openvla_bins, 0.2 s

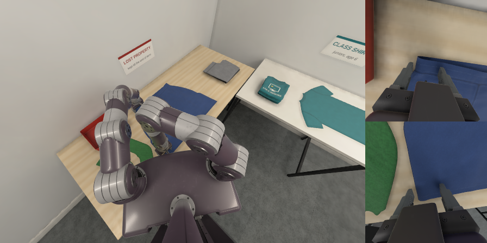R -114 205 812, 0 48 88, 65 -66 36, 67. L -357 -105 979, -19 32 93, 66 -66 36, 66. Base. Camera 1600, 0 -48 -88

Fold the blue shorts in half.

128 131 133 128 128 128 183 128 131 133 128 128 128 179 128 128 128
